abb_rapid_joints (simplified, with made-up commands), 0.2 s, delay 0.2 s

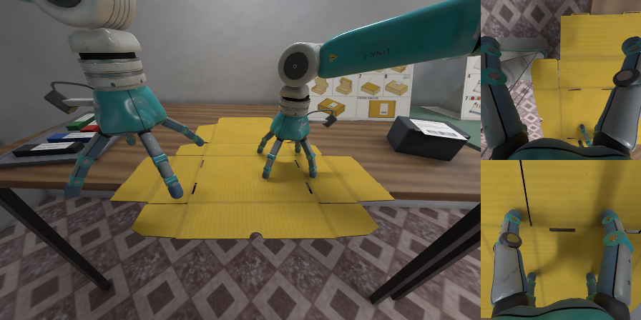R joints 76 27 -81 71 -98 75 101, 517 -95 791, 1 1 -100, -75 66 0, 126, tips 0 -76 122, 76 0 121, 0 76 122, -75 0 122. L joints 86 51 -90 117 -94 72 130, 381 158 865, 0 0 -100, 70 72 0, 126, tips 0 95 108, 95 0 108, 0 -95 108, -95 0 108. Torso joints 419. Base. Head 2 34. Camera 164 3 1029, 83 3 -56, 3 -100 0
T_ROB_R: MoveAbsJ [76.2,26.7,-81.3,70.6,-98.0,75.1,100.8], v10, fine, tool0;
T_ROB_R: g_MoveTo 126.1;
T_ROB_R: Set_thumb [0.0,-76.2,121.8];
T_ROB_R: Set_index [76.4,0.0,120.9];
T_ROB_R: Set_middle [0.0,75.8,121.5];
T_ROB_R: Set_ring [-74.8,0.0,122.0];
T_ROB_L: MoveAbsJ [86.0,51.1,-90.4,117.5,-94.4,71.9,129.9], v10, fine, tool0;
T_ROB_L: g_MoveTo 126.1;
T_ROB_L: Set_thumb [0.0,94.7,107.9];
T_ROB_L: Set_index [95.4,0.0,108.4];
T_ROB_L: Set_middle [0.0,-95.3,108.4];
T_ROB_L: Set_ring [-95.4,0.0,108.4];
Set_torso [418.6];
Set_base [0.0,0.0,0.0];
Set_head [1.9,34.1];

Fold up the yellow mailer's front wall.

T_ROB_R: MoveAbsJ [75.2,26.3,-82.0,70.0,-98.6,74.1,100.6], v40, fine, tool0;
T_ROB_R: g_MoveTo 123.1;
T_ROB_R: Set_thumb [0.0,-74.0,122.8];
T_ROB_R: Set_index [73.4,0.0,122.9];
T_ROB_R: Set_middle [0.0,73.4,122.7];
T_ROB_R: Set_ring [-73.6,0.0,123.0];
T_ROB_L: MoveAbsJ [83.2,40.8,-94.4,127.6,-105.5,72.1,152.3], v300, fine, tool0;
T_ROB_L: Set_thumb [0.0,94.2,107.1];
T_ROB_L: Set_index [95.6,0.0,108.3];
T_ROB_L: Set_middle [0.0,-95.6,108.3];
T_ROB_L: Set_ring [-95.6,0.0,108.3];
Set_base [-0.1,0.0,0.0];
